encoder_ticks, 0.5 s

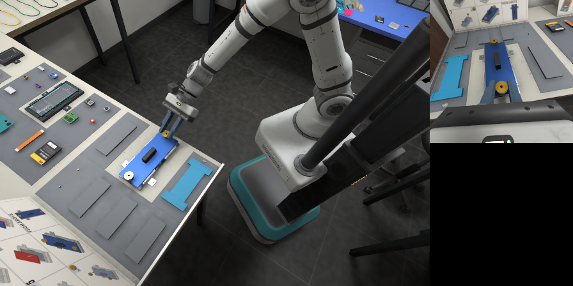R joints -59 29 117 93 41 45, 223 560 55, -33 72 -61, 91 42 -1, 26. Torso joints 442. Base. Camera -217 654 700, 44 -30 -85, -46 -88 7
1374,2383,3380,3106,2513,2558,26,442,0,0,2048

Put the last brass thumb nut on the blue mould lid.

1374,2387,3384,3116,2513,2545,19,442,0,0,2048
